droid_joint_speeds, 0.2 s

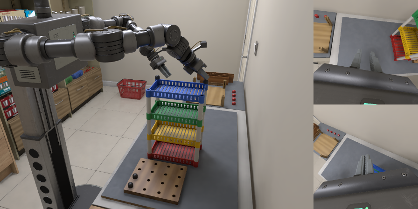R joints 94 0 -89 50 -49 -8 -78, 775 54 415, 58 42 -70, 59 -81 0, 2. L joints 89 73 -107 122 -31 -29 -74, 544 381 293, 68 -19 -71, -26 -96 0, 24. Torso joints 929. Base. Camera 788 -986 781, -20 87 -45, 98 22 -1

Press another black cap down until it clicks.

[-0.10, -0.15, -0.09, -0.40, 0.08, 0.21, -0.17, 0.95, -0.01, -0.04, 0.00, -0.07, 0.00, 0.03, 0.00, 0.78, -0.001, 0.000, 0.000, 0.00]
